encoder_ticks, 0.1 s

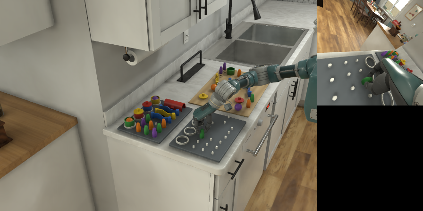R joints 67 8 -77 95 42 -73 44, 506 199 54, 1 1 -100, 76 65 1, 6, tips 15 32 125, 16 60 125, 6 45 63, -10 43 56, -22 42 51. Torso joints 736. Base. Camera -31 1332 955, 48 -71 -52, -84 -53 -5
2810,2136,1174,3133,2530,1217,2543,6,15,32,125,16,60,125,6,45,63,-10,43,56,-22,42,51,736,0,0,2048

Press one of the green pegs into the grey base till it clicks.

2809,2137,1174,3132,2531,1217,2541,7,15,31,125,16,61,125,6,45,63,-10,43,56,-22,42,51,736,0,0,2048
